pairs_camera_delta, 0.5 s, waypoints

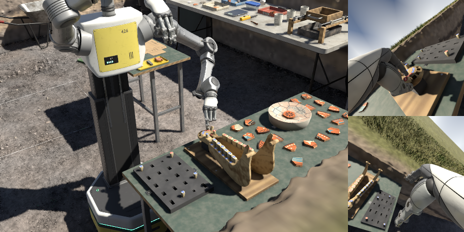R -36 -305 1377, 4 85 52, 48 44 -76, 104, tips 9 -10 133, 25 112 135, 7 113 135, -11 113 131. L 164 50 1772, -1 100 4, 6 -4 100, 12, tips 15 -30 134, 16 -70 136, 7 -46 73, -11 -44 66. Base. Camera 1055, -5 -85 -52

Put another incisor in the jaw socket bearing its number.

R: position x=+0 y=+0 z=+0 | L: position x=-2 y=-20 z=-2 rotation rx=+0.1 ry=-0.7 rz=+0.2 grip=+1 thumb thumb_x=+0 thumb_y=-1 thumb_z=+0 index index_x=+0 index_y=+0 index_z=+0 middle middle_x=+0 middle_y=-1 middle_z=+3 ring ring_x=+0 ring_y=+0 ring_z=+5 | base forward=+0 left=+0 turn_left=+0.0
